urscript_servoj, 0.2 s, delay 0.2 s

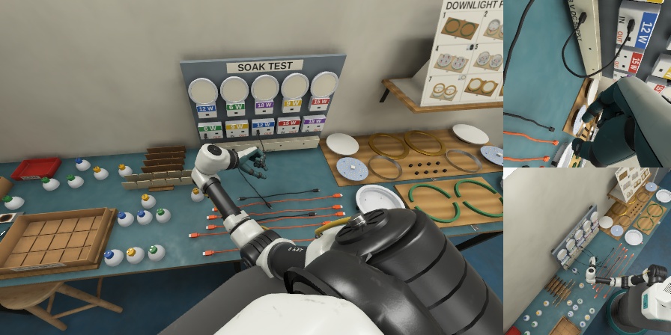R joints 21 -3 76 -63 -101 17, 406 -358 138, -64 -50 -58, 67 -74 -9, 13, tips 15 27 125, 15 66 126, 7 44 74, -10 40 66, -22 39 60. Torso joints 438. Base. Head -36 50. Camera 55 -48 717, 52 -38 -77, -59 -81 0
servoj([0.3659, -0.0581, 1.3346, -1.0920, -1.7571, 0.2984])
rq_move(221)
set_thumb([0.015, 0.027, 0.125])
set_index([0.015, 0.066, 0.126])
set_middle([0.007, 0.044, 0.074])
set_ring([-0.010, 0.040, 0.066])
set_little([-0.022, 0.039, 0.060])
set_torso([0.438])
set_base([0.000, 0.000, 0.0000])
set_head([-0.6288, 0.8680])

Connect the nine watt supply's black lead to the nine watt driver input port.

servoj([0.3576, -0.0645, 1.1879, -1.1094, -1.9206, 0.5977])
set_thumb([0.014, 0.027, 0.125])
set_index([0.014, 0.066, 0.125])
set_little([-0.021, 0.039, 0.059])
